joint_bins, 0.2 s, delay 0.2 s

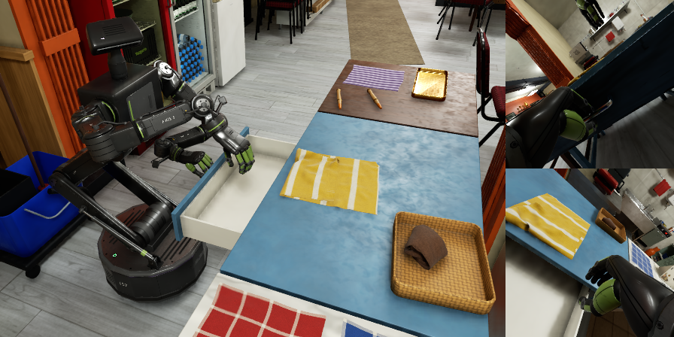R joints 109 41 -93 90 76 -75 52, 589 -193 925, 0 0 -100, 100 -1 0, 36, tips 15 21 124, 21 72 125, 4 72 125, -12 72 122, -28 75 109. L joints 45 14 -104 124 -38 -114 89, 361 -13 696, 64 0 -77, -77 1 -64, 0, tips 15 -38 123, 22 -56 127, 5 -50 124, -13 -53 122, -28 -59 110. Torso joints 231. Base. Camera 1050 -1153 1661, -32 75 -58, 92 38 -3

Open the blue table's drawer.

128 128 128 128 128 128 128 95 128 128 128 128 128 128 128 128 128 128 128 128 128 128 128 118 127 143 141 128 125 107 102 128 128 128 127 132 128 128 127 129 128 130 129 128 128 128 128 128 128 128
